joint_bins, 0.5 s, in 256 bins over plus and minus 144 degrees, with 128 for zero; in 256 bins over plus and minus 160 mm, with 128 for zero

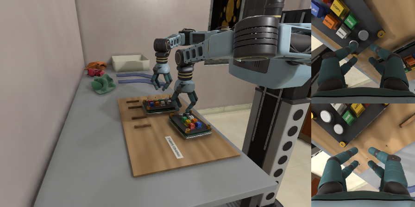R joints 89 72 -94 120 -92 87 -91, 405 -281 93, -1 0 -100, 76 -65 0, 22, tips 18 -19 131, 19 19 131, -19 19 131, -19 -19 131. L joints 98 9 -106 99 -81 72 47, 375 -46 70, -4 -3 -100, 76 -64 -1, 27, tips 18 22 131, 19 -21 128, -19 -22 131, -19 22 131. Torso joints 651. Base. Camera 693 629 403, -25 -89 -39, -96 27 0

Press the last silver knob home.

129 128 129 128 129 130 128 132 128 112 128 128 145 128 128 145 128 128 111 128 129 129 129 129 129 129 128 152 128 143 128 128 108 128 128 113 128 128 143 128 128 128 128 128
